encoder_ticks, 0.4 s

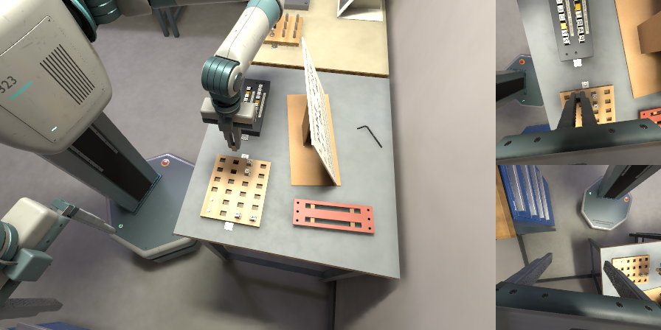R joints 101 58 -77 138 -69 100 -97, 393 -261 1074, 0 0 -100, 0 100 0, 128. L joints 84 42 -93 130 82 -87 13, 455 164 890, 0 -1 -100, 97 26 0, 11. Torso joints 688. Base. Camera 701 -162 1540, -24 38 -89, 89 44 -5
3200,2703,1178,3620,1267,3191,947,128,3007,2526,992,3529,2981,1057,2199,11,688,0,0,2048

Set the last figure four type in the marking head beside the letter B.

3201,2702,1178,3619,1268,3192,947,128,3011,2749,975,3607,2975,1075,2057,7,687,0,0,2048
